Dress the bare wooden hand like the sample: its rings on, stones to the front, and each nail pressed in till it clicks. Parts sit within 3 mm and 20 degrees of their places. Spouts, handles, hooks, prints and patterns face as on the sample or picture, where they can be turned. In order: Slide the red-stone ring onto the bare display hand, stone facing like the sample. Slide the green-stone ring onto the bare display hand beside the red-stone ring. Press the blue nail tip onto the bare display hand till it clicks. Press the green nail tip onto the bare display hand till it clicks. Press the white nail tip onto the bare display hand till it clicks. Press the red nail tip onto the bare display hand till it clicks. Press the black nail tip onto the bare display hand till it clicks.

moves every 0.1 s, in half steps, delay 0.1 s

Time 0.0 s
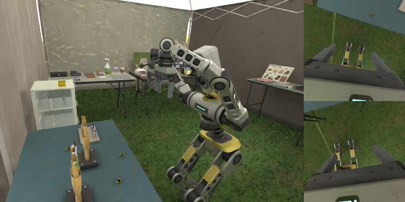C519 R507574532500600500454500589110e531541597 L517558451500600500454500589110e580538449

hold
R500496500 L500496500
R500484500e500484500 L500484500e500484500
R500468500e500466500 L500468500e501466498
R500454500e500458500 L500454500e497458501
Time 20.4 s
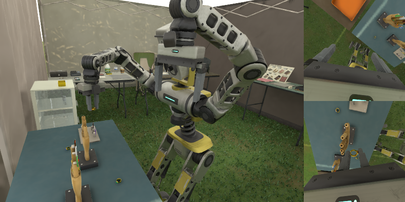C519 R433579448500600500571500570025e453524518 L519533367499600500423500563110e577512392

R455494504500534500500
R458506503502532501500
R470512502502528501500
R481514501499520502500
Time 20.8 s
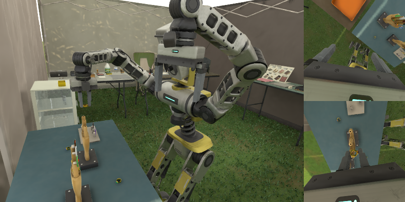C519 R424578449500600500587499549025e452527515 L519533367499600500423500563110e577512392

R490510502499510502500e492510503
hold
hold
hold
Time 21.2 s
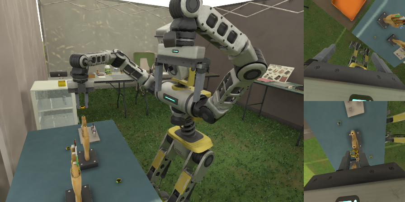C519 R422580449500600500590500543025e451528516 L519533367499600500423500563110e577512392

hold
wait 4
R502516501
R502530501
R500536500
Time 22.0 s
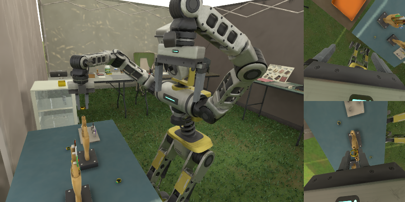C519 R423583449499600500590500543025e450529516 L519533367499600500423500563110e577512392

R502536501
R502528501
R500520500
R500516500
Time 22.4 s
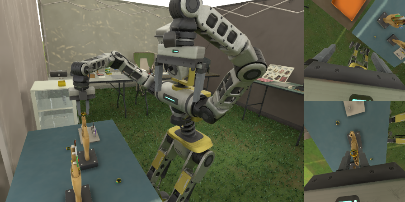C519 R423590449500600500590500543025e449531517 L519533367499600500423500563110e577512392

R500514500
R500508500
hold
hold
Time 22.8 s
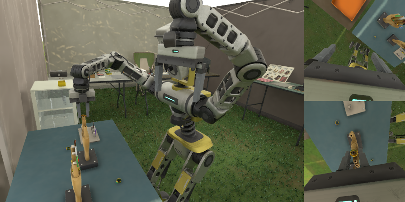C519 R423592449500600500590500543025e448531517 L519533367499600500423500563110e577512392

R500516500
R500532500
R500544500
R500548500
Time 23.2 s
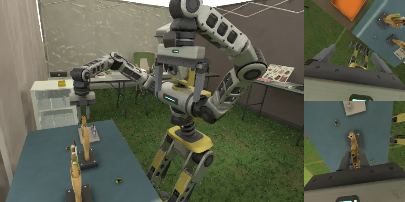C519 R423598449500600500590500543025e447533517 L519533367499600500423500563110e577512392

R500546500
R500538500e486524502
R500528500e485526503
R500520500e489520503
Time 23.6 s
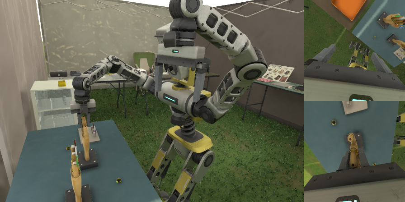C519 R423606449500600500590500543025e444538517 L519533367499600500423500563110e577512392

hold
R500502500
hold
hold
R500500500500500500515
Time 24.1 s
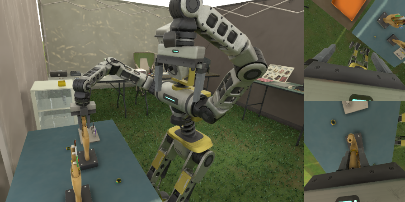C519 R423608449500600500590500543025e443540517 L519533367499600500423500563110e577512392

hold
hold
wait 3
R500476500
R500448500
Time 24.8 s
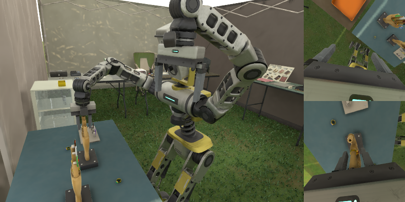C519 R423607449500600500590500543040e444539517 L519533367499600500423500563110e577512392

R500420500
R501406498500504500500
R507420495501518498500
R512446490501530498500
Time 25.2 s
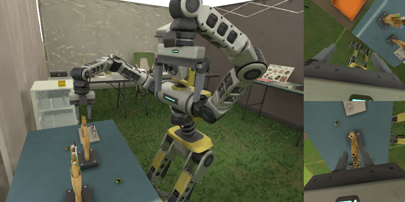C519 R423589449500600500591500540040e447533517 L519533367499600500423500563110e577512392

R521466482500536500500e520474483
R530478473500538500500
R536490469500540500500
R537502468500540500500
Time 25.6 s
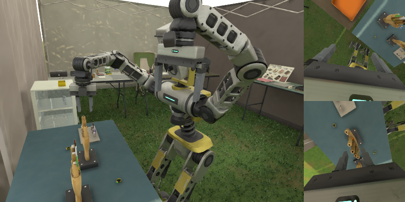C519 R429582444500600500599500513040e451528512 L519533367499600500423500563110e577512392

R537508468500538500500
R536510469500538500500
R536514469500538500500
R535518471500538500500
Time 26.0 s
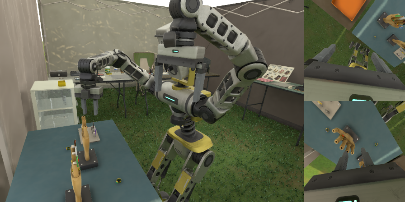C519 R437584437500600500599500483040e454527507 L519533367499600500423500563110e577512392

R535520471500538500500
R535522471500538500500
R533524472500538500500e519494472
R533526472500538500500
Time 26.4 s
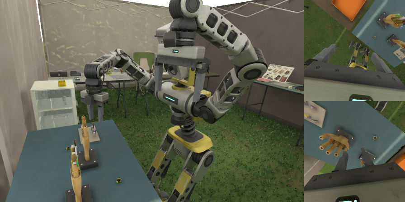C519 R445589431500600500590500456040e458526500 L519533367499600500423500563110e577512392

R533526472500538500500
R532528474500538500500
R529530475500538500500
R531530475500538500500
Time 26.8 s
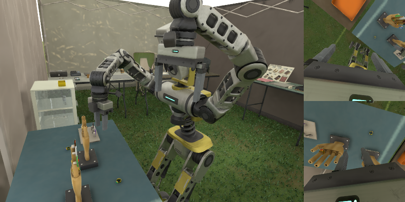C519 R452595425500600501573500431040e462526494 L519533367499600500423500563110e577512392

R529532475497538501500e505514478
R528534476497538501500e503516477
R527534478500538500500
R527534478500538500500
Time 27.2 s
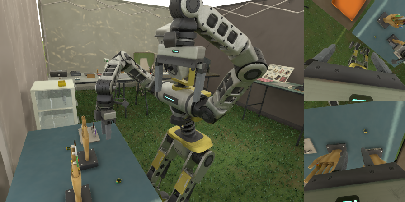C519 R458602419500600500549500413040e464529488 L519533367499600500423500563110e577512392

R525536477500538500500e507520474
R524538479500538500500e500526475
R522540480500538500500e498528478
R521540482500538500500e500528478
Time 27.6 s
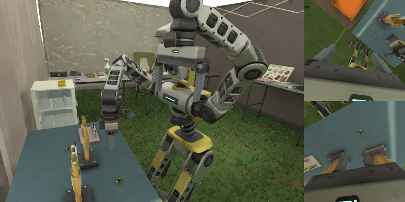C519 R464610415500600500522500402040e465534482 L519533367500600500423500563110e577512392

R520542483500538500500e498532478
R520544483500538500500e499530481
R517544484498538499500e496532482
R515544488500540500500e492538485
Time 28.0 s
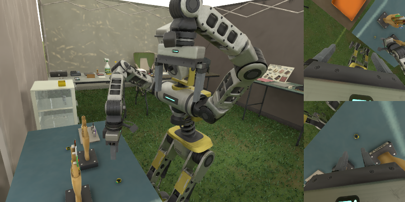C519 R468620411500600500492500400040e464541478 L519533367500600500423500563110e578512392

R514546490500540500500e494540486
R512548490500538500500e494542486
R508548493500536500500e495538488
R505546496500536500500e494536490
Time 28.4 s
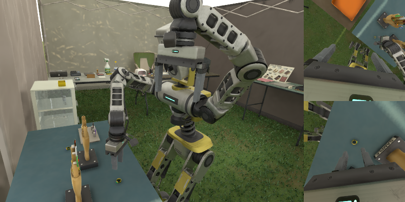C519 R471630408500600500463500407040e463550475 L519533367499600500423500563110e577512392

R504538497500530500500e493532496
R501528498500522500500e496522498
R500514500e498510499
R500504500499502502500
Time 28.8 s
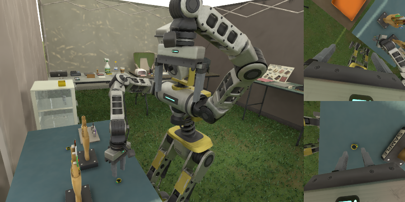C519 R472638408500600500445501416040e462555474 L519533367499600500423500563110e577512392

R500500500
R500500500500500500500
hold
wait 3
R500516500
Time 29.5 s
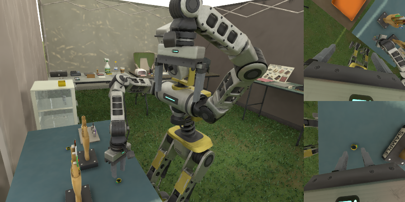C519 R472638408500600500445500416040e462555474 L519533367499600500423500563110e578512392

R500532500500498500500
R499540502e495532497
R499540502e491538500
R500532500
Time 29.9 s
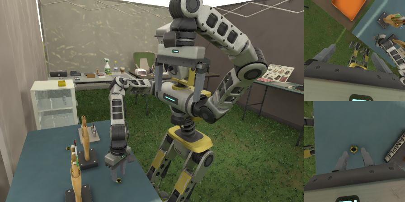C519 R472645408500600500446500416040e461562473 L519533367499600500423500563110e577512392

R500522500
R500512500
hold
hold
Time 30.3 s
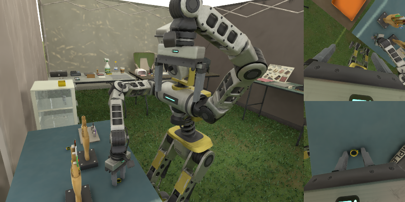C519 R472649408500600500446500416040e461564473 L519533367499600500423500563110e577512392

hold
R500500500500500500460
hold
hold
hold
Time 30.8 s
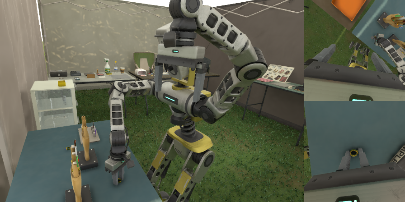C519 R472649408500600500446500416025e461564472 L519533367499600500423500563110e577512392

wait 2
R500486500500494500500
R500470500500488500500
R497462501500478500500
R496458503500468500500
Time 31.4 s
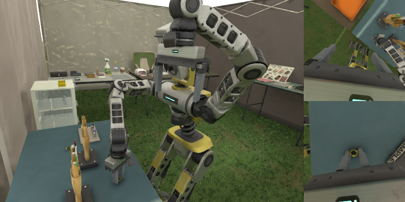C519 R472645408500600500452500413025e461561474 L519533367499600500423500563110e577512392

R493456505500464500500
R492456507500462500500
R490456506500462500500
R489458508500462500500
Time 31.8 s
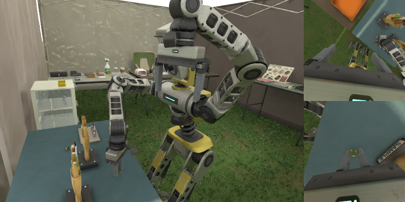C519 R470635409500600500478500402025e458556477 L519533367499600500423500563110e577512392

R486458509501462498500
R486458510501464498500
R483460511500464500500
R482460513499462502500
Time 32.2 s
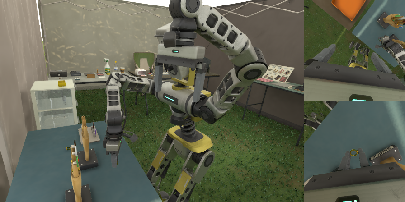C519 R467626411500600500507500400025e456552481 L519533367499600500423500563110e577512392

R482462513500462500500
R480462512500462500500
R479462514500464500500
R478464516502464501500
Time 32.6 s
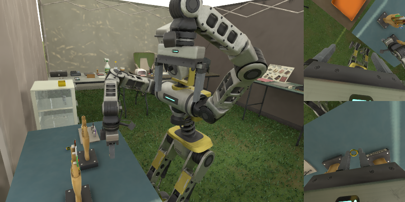C519 R463617414500600499535499406025e453549486 L519533367499600500423500563110e577512392

R478464516500462500500
R476464515500462500500
R476464515500462500500
R476466515500462500500
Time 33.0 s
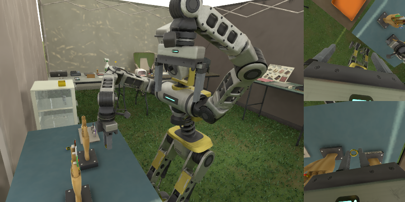C519 R458609418500600500561500421025e451547490 L519533367499600500423500563110e577512392

R476466517500464500500
R475466518500464500500
R475468518502462501500
R475468518502462501500
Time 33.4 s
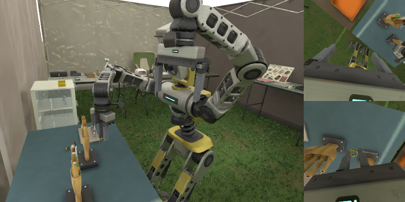C519 R452601422500600500581500441025e449545494 L519533367499600500423500563110e577512392

R475468518500462500500
R473468517500462500500
R472470519500464500500
R472470519500464500500
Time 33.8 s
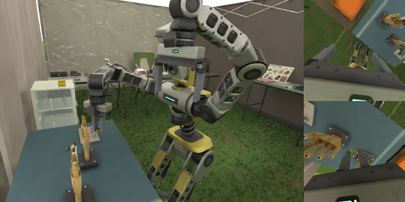C519 R446594426500600500594500467025e448543498 L519533367499600500423500563110e577512392

R472470519500462500500
R472470519500462500500
R470472518500462500500
R469474520500462500500
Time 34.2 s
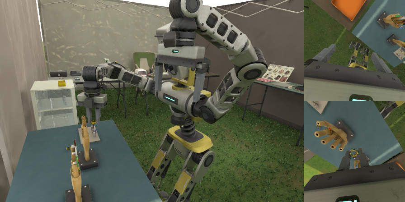C519 R440587430500600500600500495025e447543502 L519533367499600500423500563110e577512392

R471474521502462501500
R471474521500464500500
R469476520500464500500
R468480522500464500500
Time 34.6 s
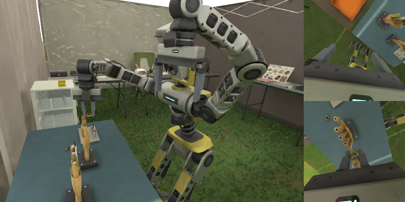C519 R433582435500600500597500524025e446542504 L519533367499600500423500563110e577512392

R475488518500470500500
R483496511500480500500
R491500504502490501500
hold
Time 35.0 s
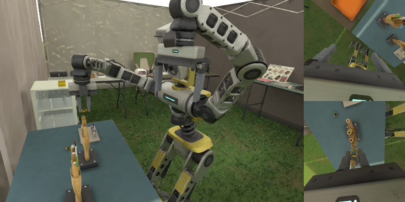C519 R428579438500600500590500543025e445542506 L519533367499600500423500563110e577512392

hold
hold
hold
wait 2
R502516501
